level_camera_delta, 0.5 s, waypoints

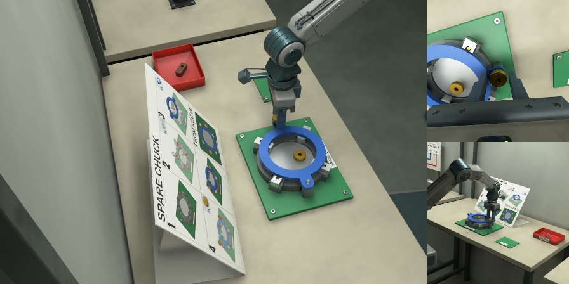R 113 858 786, 0 100 0, -9 0 100, 38. Base. Camera 938, -5 77 64, 100 6 0

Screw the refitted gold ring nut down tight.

R500500500500504500462 B500500500
